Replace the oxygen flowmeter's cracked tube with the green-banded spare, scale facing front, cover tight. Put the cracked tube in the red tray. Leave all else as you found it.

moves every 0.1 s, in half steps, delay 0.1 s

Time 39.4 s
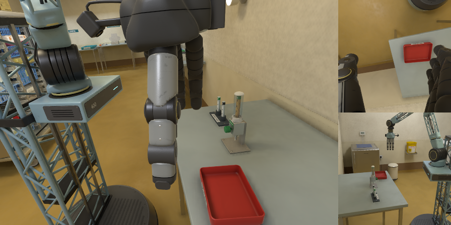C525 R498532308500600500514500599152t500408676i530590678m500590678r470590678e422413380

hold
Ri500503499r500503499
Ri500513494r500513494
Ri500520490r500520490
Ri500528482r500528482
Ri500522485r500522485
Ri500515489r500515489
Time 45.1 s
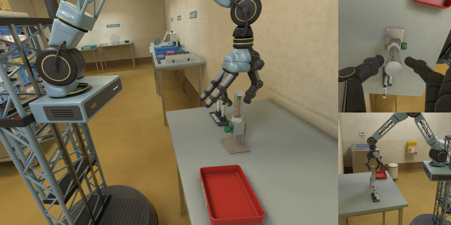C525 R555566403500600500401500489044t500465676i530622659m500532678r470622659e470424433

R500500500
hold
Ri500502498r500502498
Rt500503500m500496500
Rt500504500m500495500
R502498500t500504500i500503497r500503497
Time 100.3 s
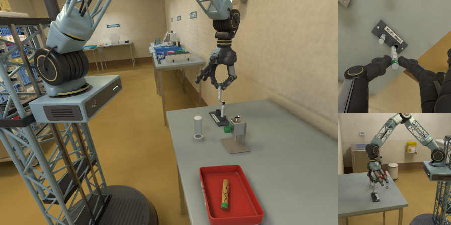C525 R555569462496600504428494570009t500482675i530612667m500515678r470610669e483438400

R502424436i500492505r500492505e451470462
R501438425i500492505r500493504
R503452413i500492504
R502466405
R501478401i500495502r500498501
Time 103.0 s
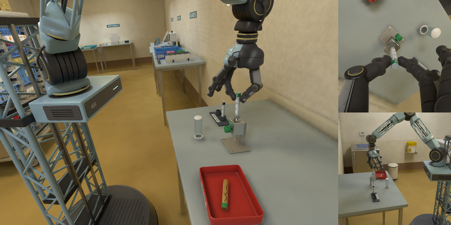C525 R555562403495600504429494570009t500482675i530594677m500515678r470598675e463434372

R500512500
R500512500
R500510500
R500500500
hold
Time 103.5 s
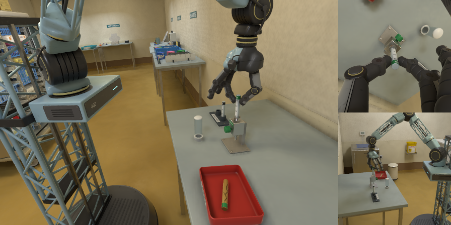C525 R555565403496600504428494570009t500482675i530594677m500515678r470598675e464436371

R500500500
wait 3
Rt500508497m500487495r500499500
Rt500504499m500494498
R500500500500502500500t500499500m500500501r500501500
Rm500501500r500501500
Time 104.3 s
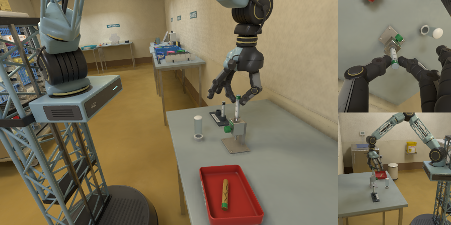C525 R555564403496600504429494570010t500482676i530594677m500515678r470597675e464435371

Rt500499500
R500498500t500499500m500501499
R498484500t500498500m500502500
R498466500t500494500i500506497m500507500r500505497
R494446501t500490500i500517491m500509500r500514492
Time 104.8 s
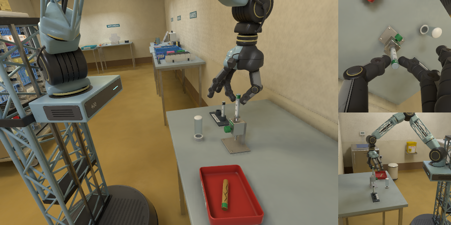C525 R555563403496600504429494570015t500480676i530594677m500518678r470598675e464435371

R489432506500496500500t500488500i500520489m500511500r500515490
R474424514500490500500t500488500i500518488m500511500r500514491
R457422520498486498500i500513491m500508500
R439436527498482498500i500509492r500508494
R426454533498480500500i500508494r500505496
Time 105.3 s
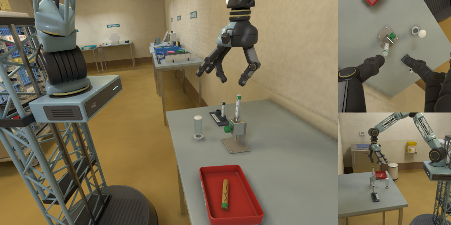C525 R546543407497600503423496563044t500465676i530620661m500533678r470616665e449423377

R422488537500480500500m500501500r500505496
R422520537500480500500r500505495
R430552532500480500500i500501499r500506494
R444574526498480498500
R459592518500480498500r500505496
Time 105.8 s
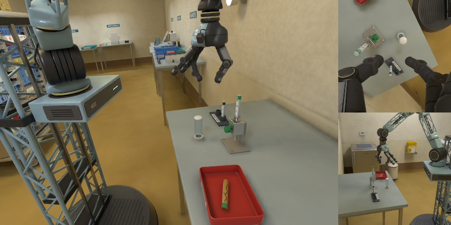C525 R528550415498600501413498548046t500464676i530624657m500533678r470619662e439416382

R470598514500480498500
R478602511500480500500e553534472
R480598511498482498500r500504496e554536476
R483582507498486498500e547530485
R489560504500490498500e535522495
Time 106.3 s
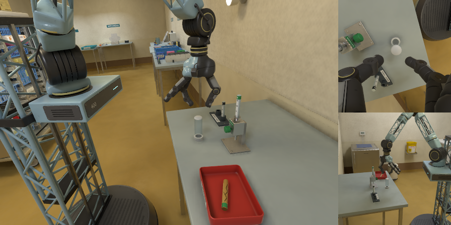C525 R522573418500600500406500534046t500464676i530625657m500533678r470622659e449423377

R495530503r500504496e518512499
R498510502r500503497
hold
hold
R500510498
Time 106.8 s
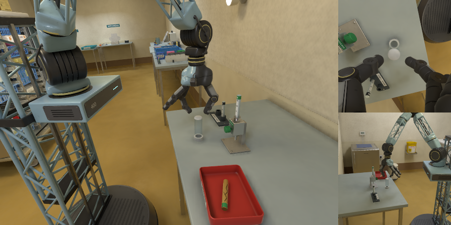C525 R521579419500600500405500531046t500464676i530625657m500533678r470621661e454426376

R500522498r500503497
R500534500
R500542502
R498546500r500503497
R498546500
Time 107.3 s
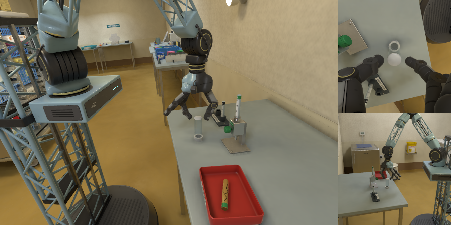C525 R521588418500600500405500531046t500464676i530625657m500533678r470619662e460430376

R500538500r500503497
R500528500r500506494
R500514500
hold
hold
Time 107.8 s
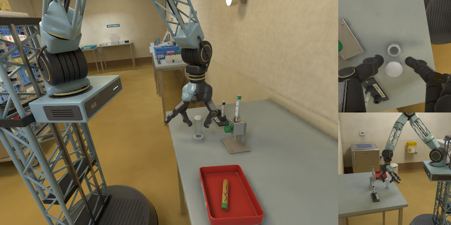C525 R521594418500600500405500531046t500464676i530625657m500533678r470618662e465433376

hold
Rt500503500m500496500
R502500500t500505500m500495500
R502500500500498500500m500494500
Rt500505500m500494500
Rt500505500m500495500
Rt500505500m500495500
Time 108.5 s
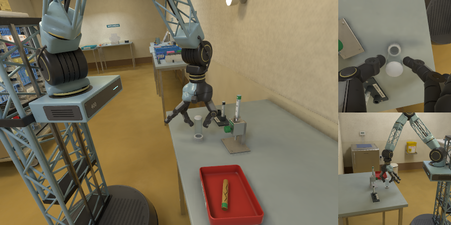C525 R521594418500600500405500530034t500469676i530625657m500527678r470619662e465433376

R500500502500498500500t500505500m500495500
R500496500t500501500m500498500
R500480500t500507498i500497503m500487496r500504496
R500460500t500515495i500493506m500475490r500501499
R502436498t500521492m500468485r500497503
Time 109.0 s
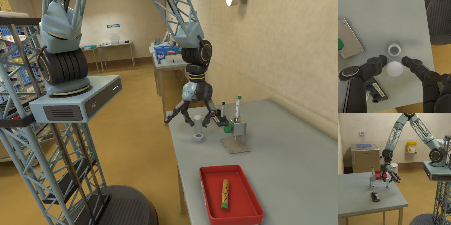C525 R521593418500600500404500530028t500472676i530625657m500524679r470619662e464433376

R504416499i500492506r500495504
R511404496t500522492i500492506m500469486r500494504
R515398492i500492506r500494504
R520394491i500492505r500495503
R522392491t500521492i500492505r500494504
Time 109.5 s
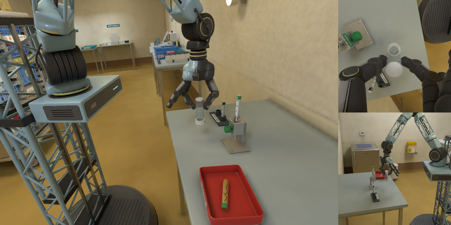C525 R523571418500600500404500530025t500474675i530613666m500522678r470611668e449423377

R524390489500502500500i500492505r500493504
R526394488i500492505
R537400483i500492504
R550412477r500496502
R569432470e522516477
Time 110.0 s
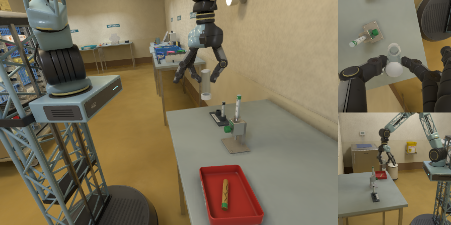C525 R531541414501600500405501530025t500474675i530599674m500522678r470602673e436416381

R582456464i500496502r500496502
R589484459500502502500
R587506461
R569518472r500497501
R543522480
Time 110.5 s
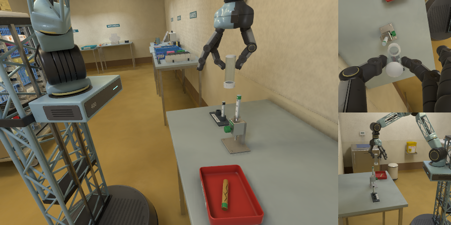C525 R550534406499600500405499531025t500474675i530595676m500522678r470599675e447424374

R520514491
Rr500498501
hold
R500500500
R500502500500500498500
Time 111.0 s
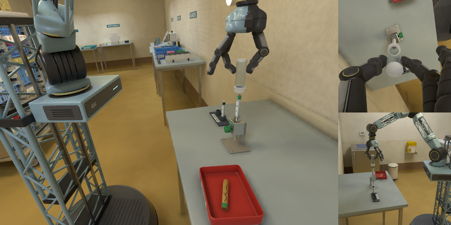C525 R556537403499600500405499531025t500474675i530595677m500522678r470595676e452427372

R500514500
R498532500
R498558500
R498576500
R498582500
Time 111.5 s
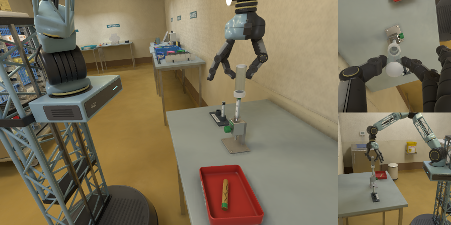C525 R555546403500600500405500531025t500474675i530595677m500522678r470594677e456430370

R498578500
R500558500
R500538500500498500500
R498518500500486500500
R500508500500472500500
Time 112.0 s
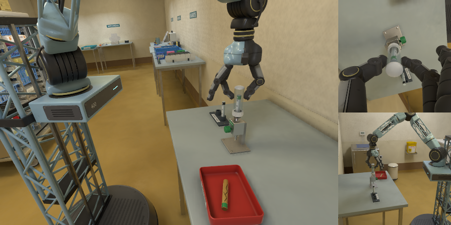C525 R555561403500600500405500531025t500474675i530595677m500522678r470594677e461435368

R500504498500464500500
R500504498500462498500e500518474
R498506498500462500500
R498506500500462500500
R500504500500462500500
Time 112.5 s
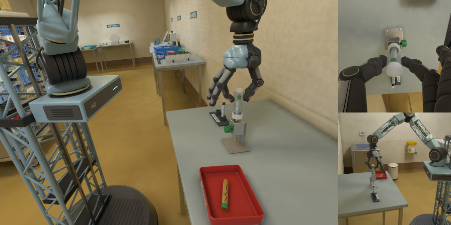C525 R555563403500600500400500497025t500474675i530595677m500522678r470594677e462440362

R500504500500464500500
R500506498500478500500
hold
R500502502
hold
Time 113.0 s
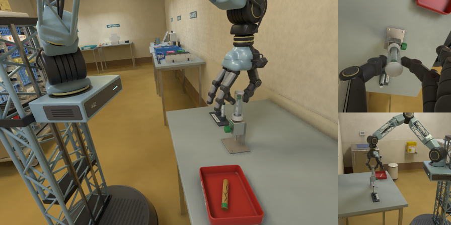C525 R555564403500600500403500477025t500473675i530595677m500522678r470594677e462442359

hold
R498500500500528500500t500525489m500463482
R498500500500558500500t500526489m500462481
R498500500500582500500t500527489
R498500500500594500500
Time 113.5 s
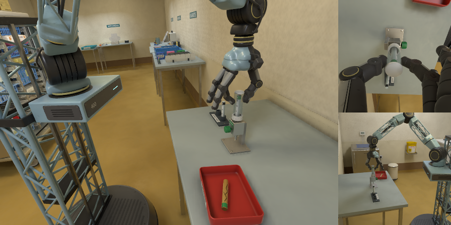C525 R555564403500600500400500496025t500474675i530595677m500522678r470594677e462440362

R498500500500600500500
R498500498500600500500
R498500498500600500500e501476545
R498500498500602500500
R498500498500602500500
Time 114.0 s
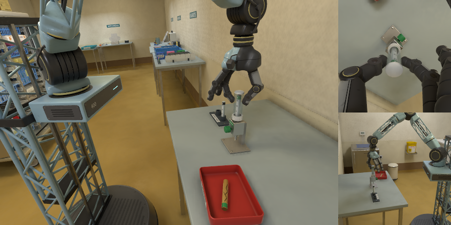C525 R555564403500600500432500573025t500474675i530595677m500522678r470594677e463432374

R498500498500600502500
R498500498500600502500
R496500497498602502500
R496500497498602500500
R496500499500602500500
